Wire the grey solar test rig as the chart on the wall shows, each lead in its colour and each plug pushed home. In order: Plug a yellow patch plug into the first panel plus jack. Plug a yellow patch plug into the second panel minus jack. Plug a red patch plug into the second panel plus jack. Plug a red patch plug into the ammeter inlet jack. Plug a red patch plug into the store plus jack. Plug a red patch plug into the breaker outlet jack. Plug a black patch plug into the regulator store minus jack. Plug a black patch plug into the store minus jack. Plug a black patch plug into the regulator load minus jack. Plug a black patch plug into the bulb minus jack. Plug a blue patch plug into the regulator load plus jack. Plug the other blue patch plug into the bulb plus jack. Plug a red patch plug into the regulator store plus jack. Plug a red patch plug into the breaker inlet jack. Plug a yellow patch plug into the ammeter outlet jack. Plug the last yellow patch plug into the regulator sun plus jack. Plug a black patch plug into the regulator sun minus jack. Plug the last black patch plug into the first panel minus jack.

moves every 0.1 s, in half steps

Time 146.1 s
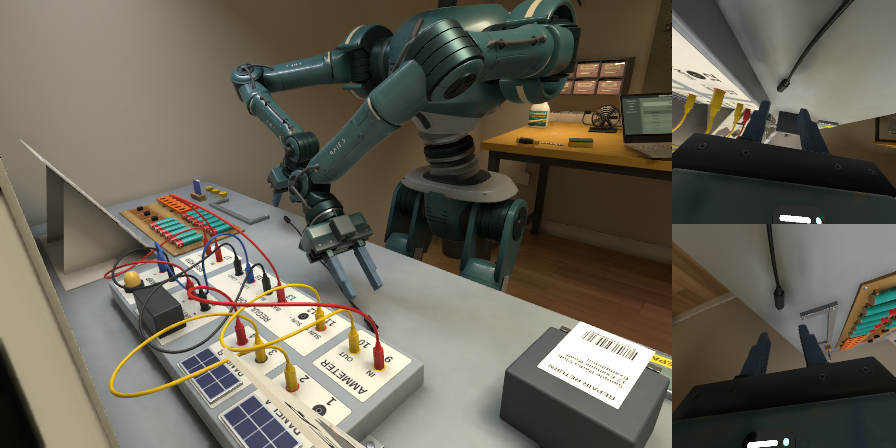C523 R462590498464576555416499446040e445514524 L510590382539565435586500552040e540506394

R519502476525492514500e510500396
R520504475520496510500e515500409
R513504482e511502448
R504502493501500501500e503498484
hold
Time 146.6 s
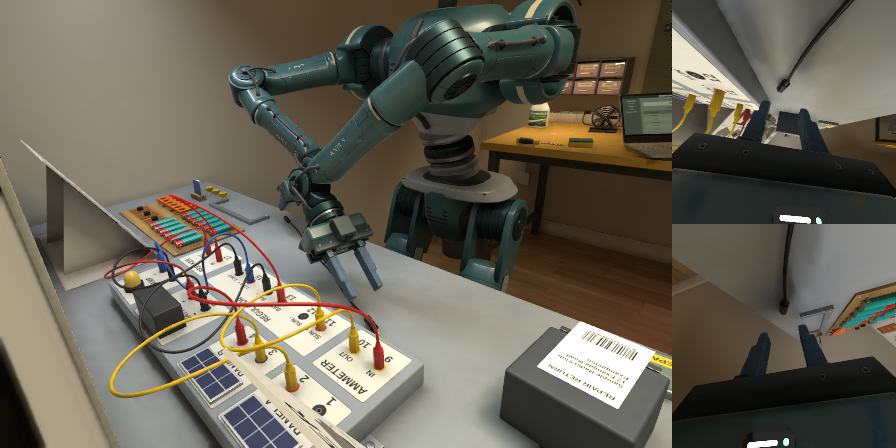C523 R466590494457564563418500443040e448514505 L510590382539565435586500552040e540506394

hold
hold
R493512505500500500488 L502498486500498500488
R486524506 L506498473
R486528506e499508504 L506510476500498500500e512516487
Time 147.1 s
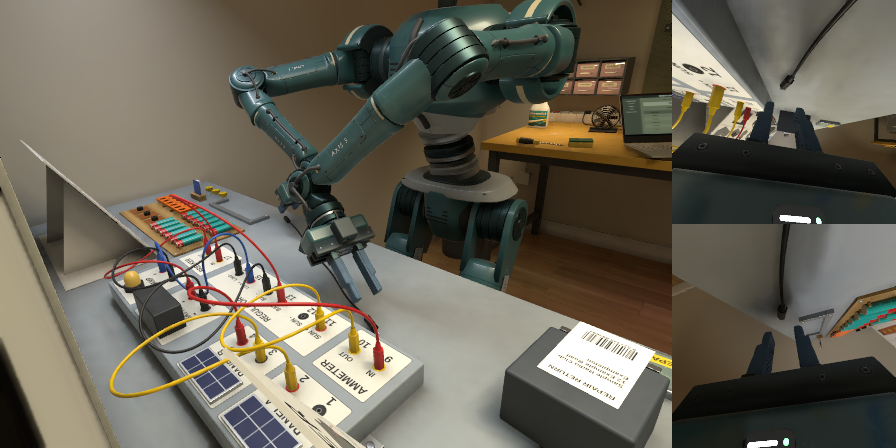C523 R464594495456564563418500443028e448515506 L510590379540564435585500553028e541506392

R492526503500502500500e500512503 L505524486500498500500e507534490
R496522502 L505528491e505534494
R496518502 L503526494500498500500
R499514501 L500526497
R499514501 L501526499
